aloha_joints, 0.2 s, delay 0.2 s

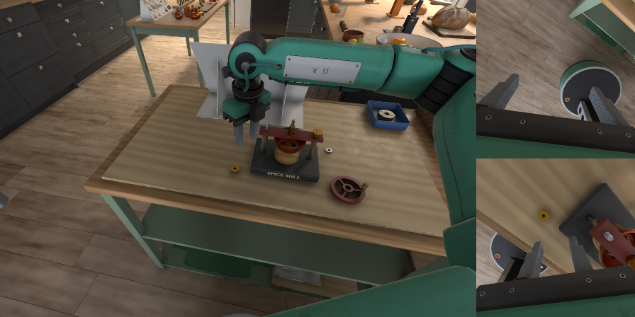R joints 99 36 -91 104 -82 92 40, 557 -129 150, -1 -1 -100, 48 -88 0, 40. L joints 98 81 -80 121 100 -104 42, 436 420 191, 0 0 -100, 0 -100 0, 110. Torso joints 534. Base. Camera 133 -15 526, 68 -15 -72, -21 -98 0
[1.705, 1.413, -1.404, 2.116, 1.746, -1.814, 0.727, 1.00, 1.722, 0.621, -1.590, 1.823, -1.435, 1.614, 0.699, 0.36, 0.534, 0.000, 0.000, 0.000]

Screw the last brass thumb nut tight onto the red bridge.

[1.705, 1.413, -1.404, 2.117, 1.746, -1.814, 0.727, 1.00, 1.602, 0.553, -1.626, 1.805, -1.560, 1.526, 0.173, 0.36, 0.534, 0.000, 0.000, 0.000]
